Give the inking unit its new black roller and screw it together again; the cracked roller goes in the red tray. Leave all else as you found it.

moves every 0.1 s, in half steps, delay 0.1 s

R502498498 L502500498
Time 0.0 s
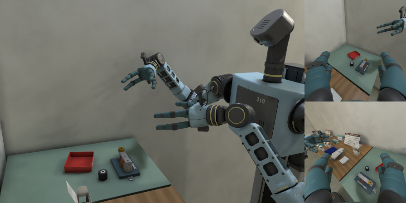C518 R489570517467531411410518539112t519434631i519566631m481566631r481434631e559607581 L518576443419522554555497584112t519566631i519434631m481434631r481566631e603614371

R502496498 L502496498
R502486498e500488500 L502488498e500488500
R504474499e500474500 L502474498e500476500
R504460499e500460500 L504460499e502460500
R504448499e498450500 L504448499e498450500
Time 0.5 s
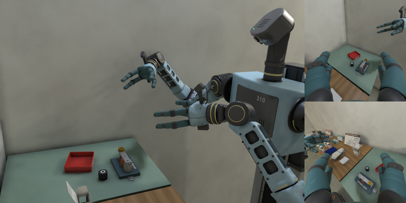C518 R489568517467531411410518539112t519434631i519566631m481566631r481434631e559605581 L518574443419522554555497584112t519566631i519434631m481434631r481566631e603612371

R504436499e495440503 L504436499e492444498
R502438498e495442503 L502438498e494444501
R502440498e496444501 L502440498e496446501
R502444498e498446500 L502446498e500448500
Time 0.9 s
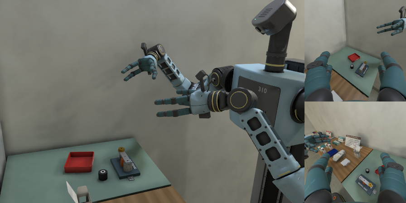C518 R490558517467531411410518540112t519434631i519566631m481566631r481434631e559595582 L518564442419522554555497584112t519566631i519434631m481434631r481566631e602603371

R504446499e500448500 L504446501e500448500
R504446499e500448500 L504448501e500448500
R504446499e500448500 L504446499e500448500
R502448498e500448500 L502450498e502448500
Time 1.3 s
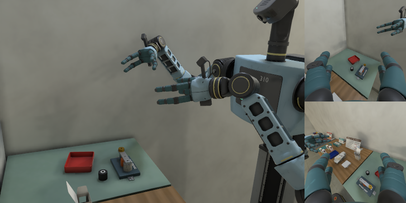C518 R489548517467531411410518539112t519434631i519566631m481566631r481434631e559586582 L518555443419522554555497584112t519566631i519434631m481434631r481566631e602593371

R502446498e500446500 L502446498e500448500
R502446498e500446500 L502448498e502448500
R504446501e500446500 L504446499e500446500
R504446501e500448500 L504446499e500448500
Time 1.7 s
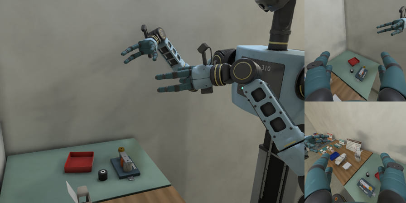C518 R489539517467531411410518539112t519434631i519566631m481566631r481434631e559577582 L518546443419522554555497584112t519566631i519434631m481434631r481566631e602584371

R504446499e500448500 L504446499e500448500
R502446498e500448500 L504446499e500448500
R502450498e500448500 L502450498e502448498
R502458498e504454499 L502458498e508454500
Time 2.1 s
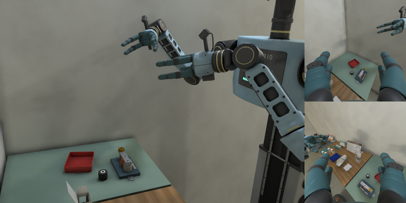C518 R489530517467531411410518539112t519434631i519566631m481566631r481434631e559568582 L518536443419522554555497584112t519566631i519434631m481434631r481566631e602575371

R504470499e505466497 L502470498e510464500
R504482499
hold
hold
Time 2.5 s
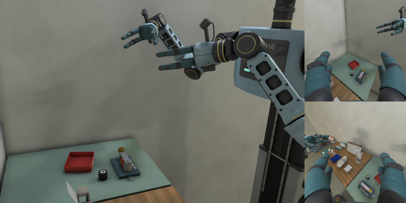C518 R489524517467531411410518540112t519434631i519566631m481566631r481434631e560561581 L518531443419522554555497584112t519566631i519434631m481434631r481566631e604568371

hold
B500500504
B500499515
B501498530
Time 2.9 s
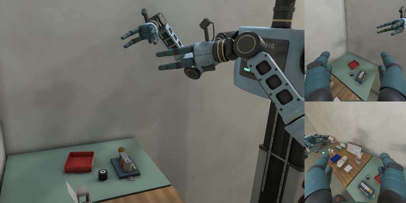C518 R489524517467531411410518539112t519434631i519566631m481566631r481434631e559561581 L518531442419523554554497584112t519566631i519434631m481434631r481566631e604568371

B501496546
B501495558
B502495566
B502495570
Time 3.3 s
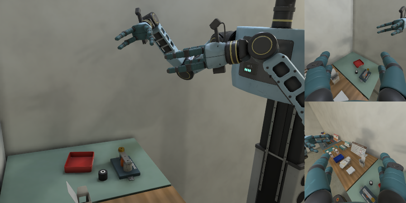C518 R485524501479531407406518528112t519434631i519566631m481566631r481434631e546561574 L523531431413522543543497590112t519566631i519434631m481434631r481566631e617568371

B502495570
B502495566
B502496558
B501497546
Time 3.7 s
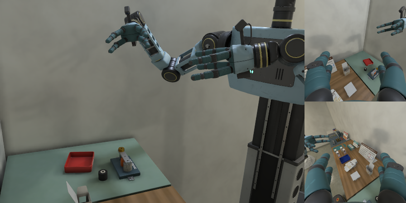C518 R482524474498531405402518508112t519434631i519566631m481566631r481434631e527561558 L534531413406522524524497597112t519566631i519434631m481434631r481566631e638568374

B500498532
B500499516
hold
hold
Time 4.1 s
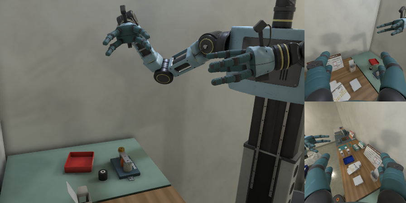C518 R482524460508531405402518497112t519434631i519566631m481566631r481434631e519561548 L540531405404522514514497599112t519566631i519434631m481434631r481566631e648568377

hold
hold
hold
hold
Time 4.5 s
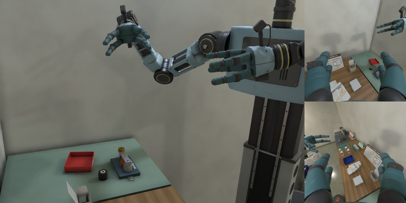C518 R482524461508531405402518498112t519434631i519566631m481566631r481434631e519561548 L540531405404522514514497599112t519566631i519434631m481434631r481566631e648568377

R504516503504504501500t500508500i500492500m500492500r500508500
R501540504510508500500t500512500i500488500m500488500r500512500
R500578510522514500500t500511500
R498612518531522500500t500511499i500489499m500489499r500511499
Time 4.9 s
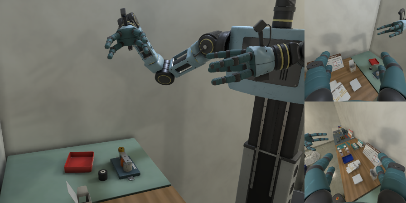C518 R482529461505534406402518501098t519443631i519558632m481558632r481442632e520562549 L540531405404522514514497599112t519566631i519434631m481434631r481566631e648568377

R498646528541528500500t500511500i500489500m500489500r500511500
R498666538547532501500t500511500i500489500m500489500r500511500
R502674549551534500500t500511500i500488500m500488500r500512500
R505674558553536500500t500505500i500493500m500493500r500507500e581506543
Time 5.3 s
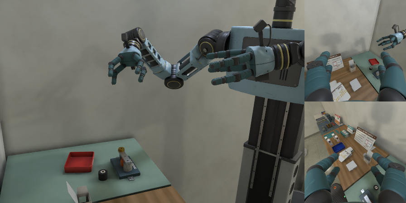C518 R481555466490555417404515521074t519456631i519546631m481546631r481454631e530568553 L540531405404522514514497599112t519566631i519434631m481434631r481566631e648568377

R509670567555536501500t500521497i500468495m500468495r500532495
R511666576555536501500t500504500i500494500m500494500r500506500
R516658583555536501500t500521496i500469492m500469492r500531492
R521650588555536501500t500492501i500511501m500511501r500489501
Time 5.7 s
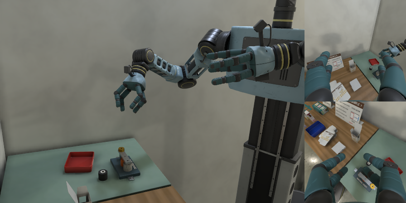C518 R481586478475578442411505545042t519469630i519527630m481527630r481473630e545569559 L540531405404522514514497599112t519566631i519434631m481434631r481566631e648568377

R527640591553536500500
R530632594553536500500e544488517
R533616590549534502500e536490513
R533596582543530500500e527494507
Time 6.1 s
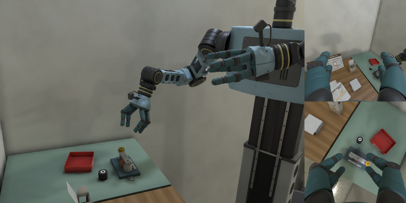C518 R485611495466591475423488562056t519463631i519535631m481535631r481465631e556568563 L540531405404522514514497599112t519566631i519434631m481434631r481566631e648568377

R528570563533522500500e520498502
R520546543522516500500e510500500
R512524523514508501500e504502499
Re500502500
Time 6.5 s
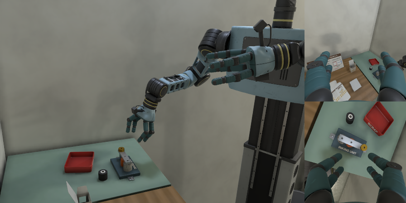C518 R490623506464593497431476568058t519463631i519537631m481537631r481463631e560567564 L540531405404522514514497599112t519566631i519434631m481434631r481566631e648568377

R504500503
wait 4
R504498501
hold
hold
hold
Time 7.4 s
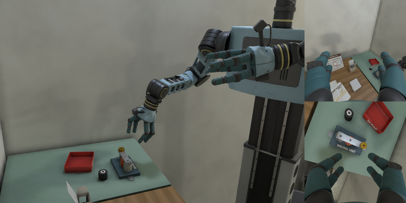C518 R490623506464593499432474568058t519463631i519537631m481537631r481463631e560567564 L540531405404522514514497599112t519566631i519434631m481434631r481566631e648568377

R500502500496512499500t500512500i500488500m500488500r500512500
R496506501492528498500
R490512500487552495500t500502500i500498500m500498500r500502500
R484518499483572493500t500513497i500480495m500480495r500520495e502556447
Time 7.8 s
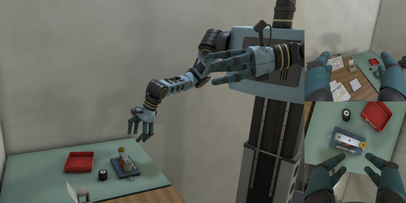C518 R489624507465594500439477575040t519472631i519529631m481529631r481472631e561569563 L540531405404522514514497599112t519566631i519434631m481434631r481566631e648568377

R476524495480590488500t500502499i500497499m500497499r500503499e493566431
R471526494476602485500t500518495i500475492m500475492r500525492e484568417
R467526493476608479500t500498501i500504501m500504501r500495501e474566407
R465524493476608475500i500506502m500506502r500494502e462558403
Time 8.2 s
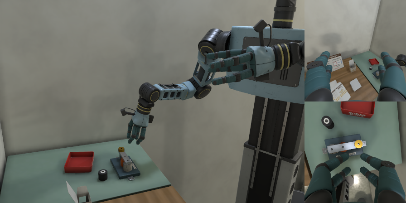C518 R485629506474596505486491599017t519482629i519515628m481515628r481485628e560579552 L540531405404522514514497599112t519566631i519434631m481434631r481566631e648568377

R464522495479600471500e453546407
R464518497481590472500e447532416
R472512496487570475500
R480508498489550482500
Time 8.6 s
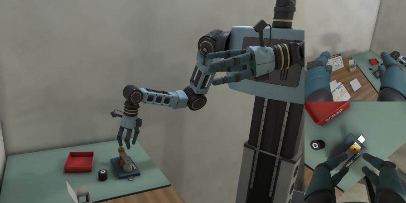C518 R479633505493600502544501590033t519476631i519524631m481524631r481476631e553588536 L540531405404522514514497599112t519566631i519434631m481434631r481566631e648568377

hold
R498500502499512496500
hold
hold
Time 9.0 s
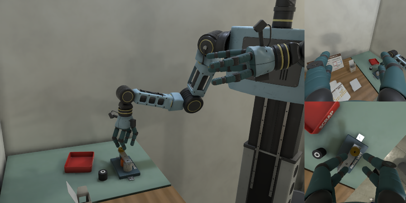C518 R477634505500600500558500581033t519475631i519525631m481525631r481475631e549589530 L540531405404522514514497599112t519566631i519434631m481434631r481566631e648568377

hold
R502500500
R502504498
R502508498
R502512498
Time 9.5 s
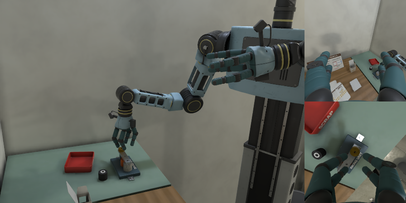C518 R477634505500600500558500581033t519475631i519525631m481525631r481475631e548589530 L540531405404522514514497599112t519566631i519434631m481434631r481566631e648568377

R502512500
R502512500
R502512500
R502512500
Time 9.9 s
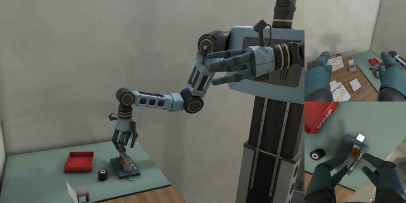C518 R477636505500600500558500581033t519475631i519525631m481525631r481475631e549590530 L540531405404522514514497599112t519566631i519434631m481434631r481566631e648568377

R502512500
R502512500
R502512500
R504512501
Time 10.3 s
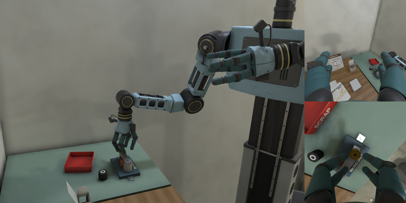C518 R477639505500600500558500581033t519475631i519525631m481525631r481475631e549590529 L540531405404522514514497599112t519566631i519434631m481434631r481566631e648568377

R502512500
R502514500
R502498500
hold
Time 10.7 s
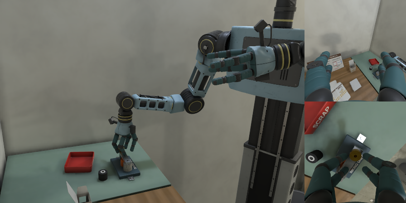C518 R477640504500600500558500581033t519475631i519525631m481525631r481476630e549590529 L541531405404522514514497599112t519566631i519434631m481434631r481566631e648568377

hold
hold
hold
hold
R504498501500498502500t500502500i500498500m500498500r500502500
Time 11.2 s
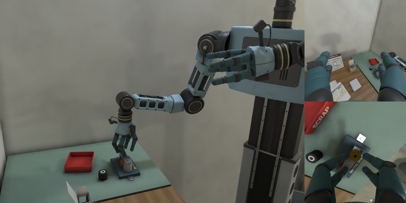C518 R477640505500600500558500581033t519475631i519525631m481525631r481475631e549590529 L540531405404522514514497599112t519566631i519434631m481434631r481566631e648568377

R502496500t500511500i500488500m500488500r500512500
Rt500511500
R502498502500498500500t500503500i500494499m500494499r500506499
R504498503500494500500t500511495i500481491m500482492r500518492
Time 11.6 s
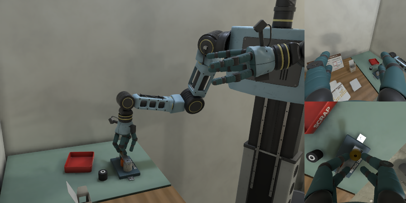C518 R477640505500600500558500582021t519482631i519519632m481517631r481482631e550590529 L540531405404522514514497599112t519566631i519434631m481434631r481566631e648568377

R504498503500490500500t500522488i500465479m500470481r500530481
R504498503500482500500t500529483i500459471m500464473r500536473
R503498505500474500500t500528484i500460472m500473480r500527480
R505496507500458500500t500529484i500458471m500472480r500528480
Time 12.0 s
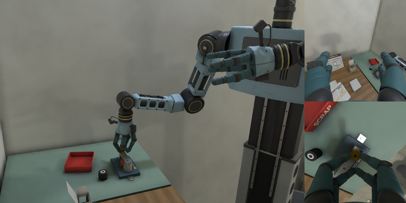C518 R477640505500600500553500585018t519483630i519517631m481505626r481495626e549590530 L540531405404522514514497599112t519566631i519434631m481434631r481566631e648568377

R506496509500440500500
R505496515500410502500
R504496519500384502500e480464567
R500496522500368502500e473454574
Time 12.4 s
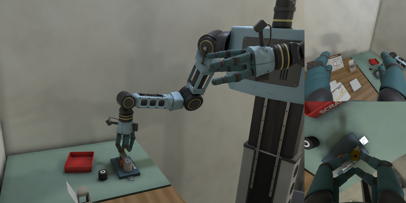C518 R478640506500600500522500598017t519484630i519517631m481505626r481495626e548587536 L540531405404522514514497599112t519566631i519434631m481434631r481566631e648568377

R496496522500360500500
R490496520500360500500
R487496516500360500500
R484496511498360500500
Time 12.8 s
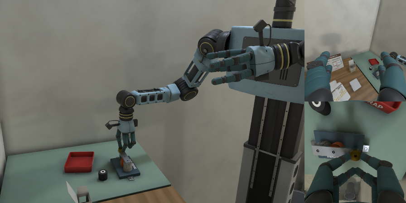C518 R477640510500600501444500583017t519484630i519517631m481505626r481495626e543579548 L540531405404522514514497599112t519566631i519434631m481434631r481566631e648568377

R480496506498358500500
R479496502498358500500
R480496498500358502500
R481496492500360502500
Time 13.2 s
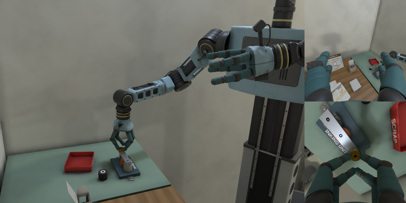C518 R473640513500600500401500512017t518484630i519517631m481505626r481495626e536570554 L540531406404522514514497599112t519566631i519434631m481434631r481566631e648568377

R482496486500360500500
R485496483500360500500
R490496480498358500500
R494496476498358500500
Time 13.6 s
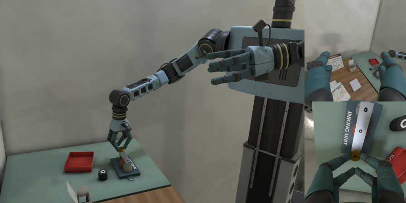C518 R469640512500600501425500434017t518484630i519517631m481505626r481495626e528563556 L540531405404522514514497599112t519566631i519434631m481434631r481566631e648568377

R499496473500358500500
R503496474500360500500
R509496473500360500500
R513496476500360500500
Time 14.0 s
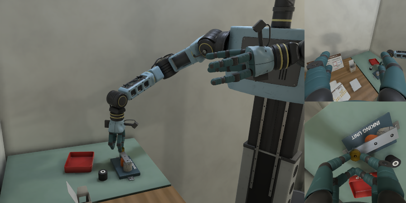C518 R468640508499600500501500400017t518484630i519517631m481505626r481495626e522557555 L540531405404523514514497599112t519566631i519434631m481434631r481566631e648568377

R519496477500360500500
R522496482500360500500
R525496485500360500500
R529496489500358500500
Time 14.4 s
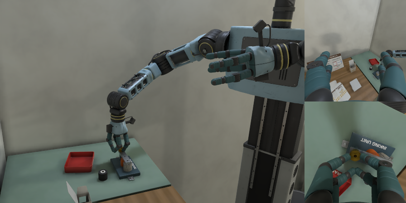C518 R469640504500600500576500434017t518484630i519517631m481505626r481495626e517552554 L540531405404523514514497599112t519566631i519434631m481434631r481566631e648568377

R529496496500358500500
R528496502500360500500
R527496505502364500500
R523496509502384500500
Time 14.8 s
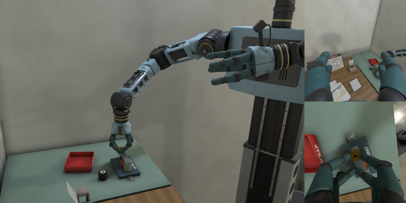C518 R473640503500600500599500514017t519484630i519517631m481505626r481495626e515545555 L540531405404522514514497599112t519566631i519434631m481434631r481566631e648568377

R519496508500408500500
R511496506500444500500
hold
hold
